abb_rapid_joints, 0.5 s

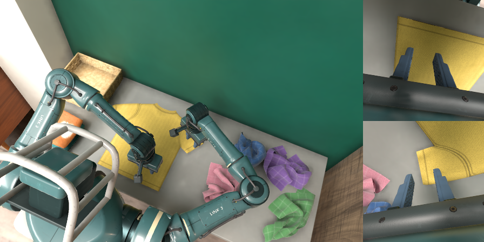R joints 96 45 -90 103 -85 93 -92, 455 -191 855, -1 -1 -100, 49 87 -1, 35. L joints 117 -1 -100 109 113 -72 103, 276 -80 871, 0 0 -100, 1 100 0, 36. Torso joints 249. Base. Camera -36 -297 1911, 46 15 -88, 39 -92 5
T_ROB_R: MoveAbsJ [95.8,45.0,-90.2,103.3,-85.0,93.2,-92.1], vmax, fine, tool0;
T_ROB_R: g_MoveTo 35.1;
T_ROB_L: MoveAbsJ [117.4,-1.0,-100.1,109.0,113.5,-72.5,103.3], vmax, fine, tool0;
T_ROB_L: g_MoveTo 35.8;
Set_torso [248.8];
Set_base [0.0,0.0,0.0];

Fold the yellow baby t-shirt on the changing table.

T_ROB_R: MoveAbsJ [92.6,44.3,-91.7,100.5,-87.9,90.2,-91.2], vmax, fine, tool0;
T_ROB_R: g_MoveTo 32.0;
T_ROB_L: MoveAbsJ [114.7,-11.4,-102.9,103.4,110.8,-68.3,107.7], vmax, fine, tool0;
T_ROB_L: g_MoveTo 27.8;
Set_base [-0.3,0.0,0.0];
